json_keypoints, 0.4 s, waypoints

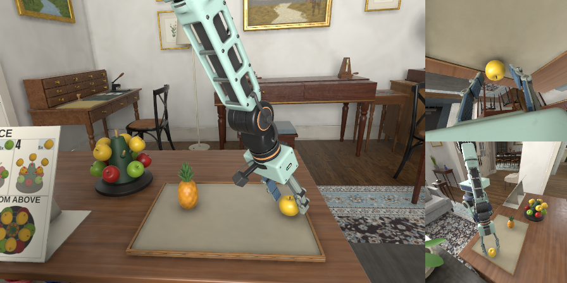R 524 -455 51, 37 -34 -86, 68 74 0, 70. Base. Camera -77 -361 417, 93 14 -33, 14 -99 -5
{"arm": {"points": [479.9, -414.8, 154.9, 494.0, -488.5, 51.1, 554.7, -422.3, 51.2]}, "base": [0.0, 0.0, 0.000]}

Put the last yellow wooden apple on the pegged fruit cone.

{"arm": {"points": [478.3, -413.0, 146.9, 492.5, -486.9, 43.2, 553.2, -420.7, 43.2]}}
